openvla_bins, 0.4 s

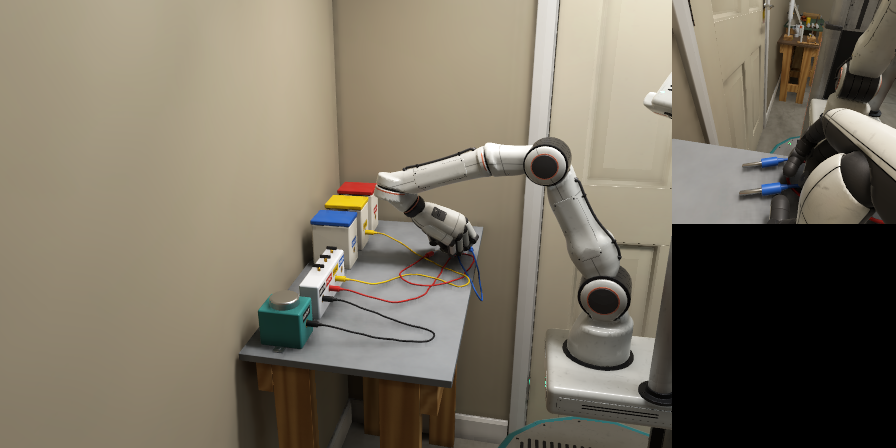R 342 69 1874, 25 66 71, 90 12 -43, 13, tips 24 42 155, 25 92 157, 9 61 105, -14 57 94, -30 55 85. Base. Camera 1624, -4 -93 -36

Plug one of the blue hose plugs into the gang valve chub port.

130 137 139 128 120 125 8 128 130 128 128 124 128 128 128 128 128 128 128 128 128 128 128 128 128
